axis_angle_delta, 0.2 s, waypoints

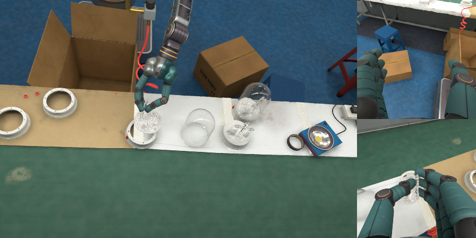R 237 -1175 940, -34 -64 -69, -92 39 8, 2, tips 0 -16 231, 37 7 233, 0 15 235, -37 8 233. L 614 -24 895, 22 -83 -52, -96 -28 3, 202, tips 0 120 232, 37 -117 234, 0 -117 234, -37 -117 234. Camera 172 -1896 2091, 16 49 -86, 99 -4 16

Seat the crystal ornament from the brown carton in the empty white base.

right position: -2.9 -3.4 -2.5; rotation: -0.22 -0.25 -0.94 4.6; gripper: 0.0; thumb: 0.0 1.8 -0.8; index: 0.0 -0.4 -0.2; middle: 0.0 -1.8 -0.8; ring: 0.0 -0.5 -0.2
left position: 0.0 0.0 0.1; rotation: -0.73 -0.36 -0.58 0.2
